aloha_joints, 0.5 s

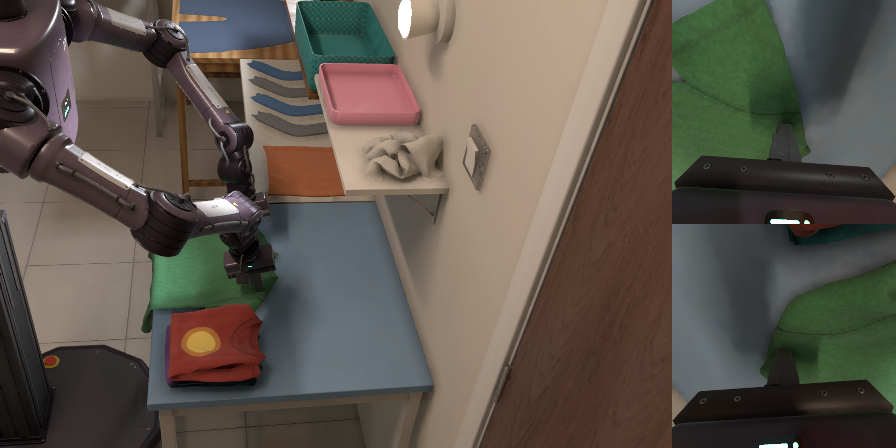R joints 62 20 -105 72 -42 -23 46, 509 -46 17, 25 13 -96, -97 4 -25, 0. L joints 59 32 -99 78 -41 -22 36, 510 123 17, 25 -14 -96, 97 2 24, 0. Torso joints 830. Base. Camera 410 -1249 1203, 17 76 -63, 99 -14 9
[1.035, 0.565, -1.735, 1.355, -0.717, -0.389, 0.630, 0.00, 1.089, 0.350, -1.826, 1.265, -0.739, -0.409, 0.811, 0.00, 0.830, 0.000, 0.000, 0.000]

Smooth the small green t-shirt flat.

[1.054, 0.465, -1.714, 1.147, -0.722, -0.297, 0.562, 0.00, 1.100, 0.258, -1.813, 1.045, -0.734, -0.300, 0.732, 0.00, 0.830, 0.000, 0.000, 0.000]
